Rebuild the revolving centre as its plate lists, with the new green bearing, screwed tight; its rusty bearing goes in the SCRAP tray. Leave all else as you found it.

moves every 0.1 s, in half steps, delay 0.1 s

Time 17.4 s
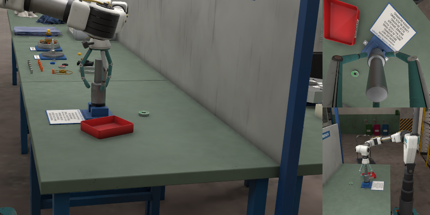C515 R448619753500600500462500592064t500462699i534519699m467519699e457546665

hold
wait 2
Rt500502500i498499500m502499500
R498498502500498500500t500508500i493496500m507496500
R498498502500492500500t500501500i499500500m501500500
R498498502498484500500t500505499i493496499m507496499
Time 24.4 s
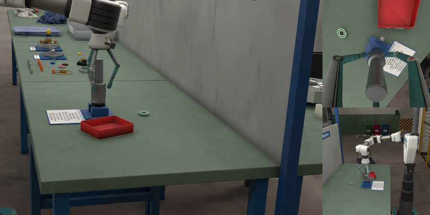C515 R448618753500600500401500490064t500461700i533519699m467519699e459541665

R498498500500644500500
R496500501500644500500
R498498502500646500500e496516497
R498498502498620500500
R498498502500576500500
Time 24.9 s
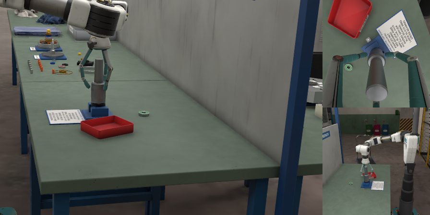C515 R448618753500600500441500581064t500461700i533519699m467519699e458544665

hold
hold
hold
hold
Rt500503500i498499500m502499500
R498498502500496500500t500509500i493496500m507496500
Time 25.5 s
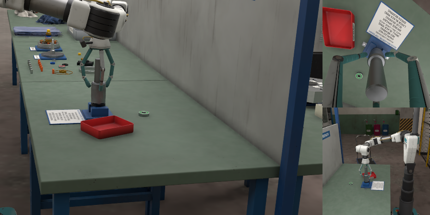C515 R448618753500600500470500595064t500461700i533519699m467519699e457545665

R498498502500492500500t500502500i499499500m502499500
R498498502500484500500t500506499i492495499m508495499
R498496502498462500500t500513497i485491496m515491496
R498496500498436500500t500519495i478487494m522488494
R498496502500404500500
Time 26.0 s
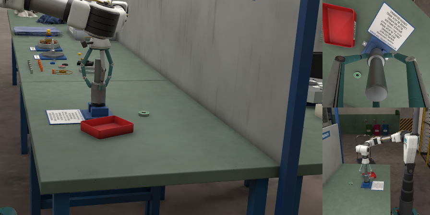C515 R448618753500600500462500592050t500469699i527516699m473515699e458545665

R498496502500380500500t500516496i480486494
R496496501500364500500
R496496501500358500500
R498496502500356500500
R498496500500356500500
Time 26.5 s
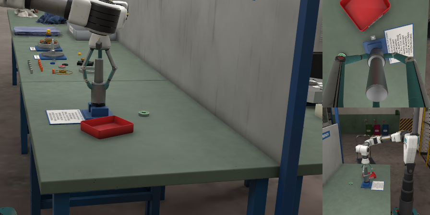C515 R448618753500600500406500535048t500470699i527516699m473515699e458542665

R498496500500354498500e504478499
R498496500500354498500
R498496500500354500500
R498496500500356500500
R498496500500356500500
